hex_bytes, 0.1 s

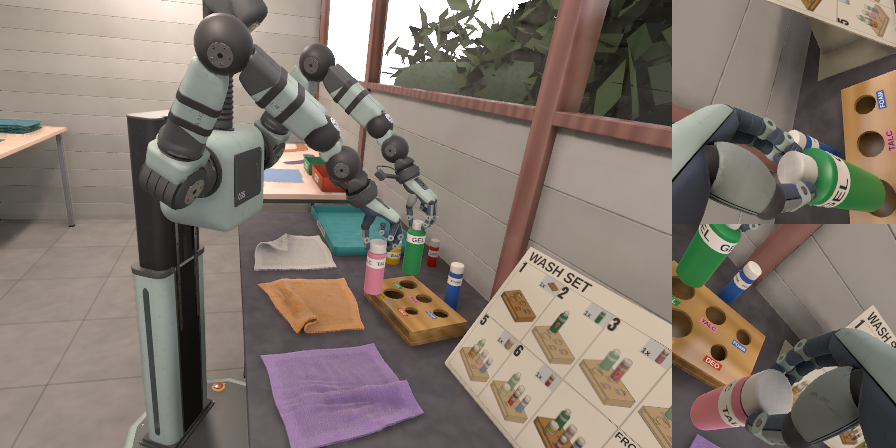R 122 345 828, 0 100 0, 99 0 16, 31, tips 13 14 104, 20 59 105, 5 57 105, -9 36 46. L 243 355 1015, -1 100 0, -87 0 50, 21, tips 12 -21 105, 20 -55 106, 5 -54 105, -9 -37 47. Base. Camera 578, 3 34 94, 100 -8 0

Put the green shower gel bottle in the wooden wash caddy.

800800800800800800CA88008008008008008008008008008008008007F6806837800800800EDC800800800800800800800800800800800800800800800
